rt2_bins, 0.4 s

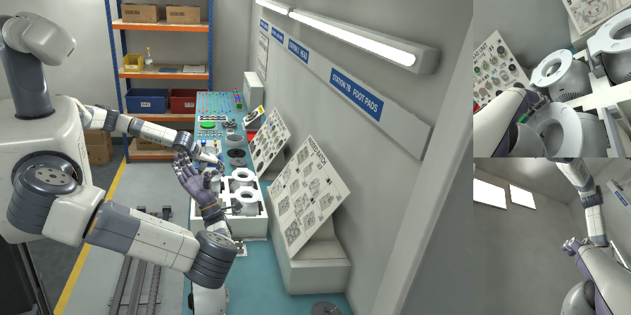R 439 55 445, -3 4 100, -36 93 -5, 96, tips 15 -36 106, 21 130 107, 4 131 108, -13 131 104, -30 123 86. L 585 391 159, 7 3 -100, -99 -7 -7, 96, tips 9 11 122, 22 -105 124, 4 -103 125, -13 -102 121, -28 -114 94. Base. Camera 204 -817 929, 34 82 -47, 93 -36 4

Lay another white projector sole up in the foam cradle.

0 128 128 128 128 128 128 0 128 128 128 128 128 128 128 128 128 128 128 128 128 128 128 128 128 124 128 128 128 28 128 131 127 128 126 127 128 125 128 128 127 128 128 128 128 128 128 128
